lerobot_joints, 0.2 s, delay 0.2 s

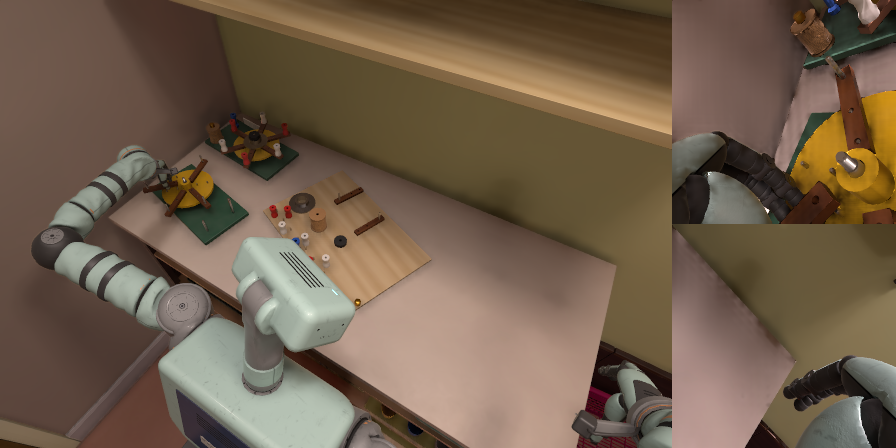R joints -66 89 133 104 155 -123 59, 325 -456 332, 0 0 -100, 100 0 0, 81, tips 13 -10 103, 18 89 104, 3 90 105. L joints 109 127 -102 93 98 -64 61, 426 682 81, 0 0 -100, -67 -75 0, 13, tips 13 -27 104, 20 -52 105, 5 -52 105. Torso joints 112. Base. Camera 25 -220 919, 51 35 -79, 53 -84 -3
{"right_j1.pos": -66.0, "right_j2.pos": 88.6, "right_j3.pos": 133.2, "right_j4.pos": 103.7, "right_j5.pos": 155.3, "right_j6.pos": -123.1, "right_j7.pos": 58.6, "right_grip.pos": 100, "right_thumb_x.pos": 12.6, "right_thumb_y.pos": -10.3, "right_thumb_z.pos": 103.3, "right_index_x.pos": 17.8, "right_index_y.pos": 89.0, "right_index_z.pos": 104.3, "right_middle_x.pos": 3.4, "right_middle_y.pos": 89.6, "right_middle_z.pos": 105.3, "left_j1.pos": 109.4, "left_j2.pos": 127.3, "left_j3.pos": -101.6, "left_j4.pos": 92.8, "left_j5.pos": 97.5, "left_j6.pos": -63.6, "left_j7.pos": 60.7, "left_grip.pos": 16, "left_thumb_x.pos": 12.7, "left_thumb_y.pos": -26.8, "left_thumb_z.pos": 104.2, "left_index_x.pos": 19.7, "left_index_y.pos": -52.0, "left_index_z.pos": 105.2, "left_middle_x.pos": 5.4, "left_middle_y.pos": -52.0, "left_middle_z.pos": 105.1, "t1.pos": 112.2, "forward.pos": 0.0, "left.pos": 0.0, "turn_left.pos": 0.0}

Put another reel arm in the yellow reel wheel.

{"right_j1.pos": -66.0, "right_j2.pos": 88.6, "right_j3.pos": 133.2, "right_j4.pos": 103.7, "right_j5.pos": 155.3, "right_j6.pos": -123.1, "right_j7.pos": 58.6, "right_grip.pos": 100, "right_thumb_x.pos": 12.6, "right_thumb_y.pos": -10.3, "right_thumb_z.pos": 103.3, "right_index_x.pos": 17.8, "right_index_y.pos": 89.0, "right_index_z.pos": 104.3, "right_middle_x.pos": 3.4, "right_middle_y.pos": 89.6, "right_middle_z.pos": 105.3, "left_j1.pos": 109.4, "left_j2.pos": 127.3, "left_j3.pos": -101.4, "left_j4.pos": 93.2, "left_j5.pos": 97.4, "left_j6.pos": -63.9, "left_j7.pos": 61.2, "left_grip.pos": 0, "left_thumb_x.pos": 13.7, "left_thumb_y.pos": -38.2, "left_thumb_z.pos": 101.0, "left_index_x.pos": 19.0, "left_index_y.pos": -47.0, "left_index_z.pos": 103.9, "left_middle_x.pos": 5.1, "left_middle_y.pos": -46.3, "left_middle_z.pos": 102.9, "t1.pos": 112.2, "forward.pos": 0.0, "left.pos": 0.0, "turn_left.pos": 0.0}
